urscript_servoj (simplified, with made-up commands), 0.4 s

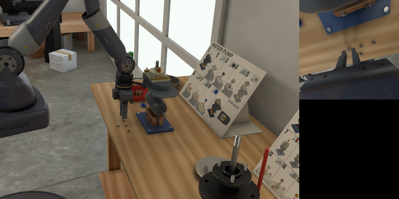R joints 15 49 98 0 33 -2, 457 -105 34, -1 0 -100, -22 -98 0, 19. Torso joints 501. Base. Camera -101 -1210 700, 47 77 -43, 86 -51 4
servoj([0.2600, 0.8593, 1.7122, 0.0016, 0.5811, -0.0398])
rq_move(211)
set_torso([0.501])
set_base([0.000, 0.000, 0.0000])

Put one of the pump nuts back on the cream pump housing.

servoj([0.2569, 0.8745, 1.7090, -0.0074, 0.5684, -0.0290])
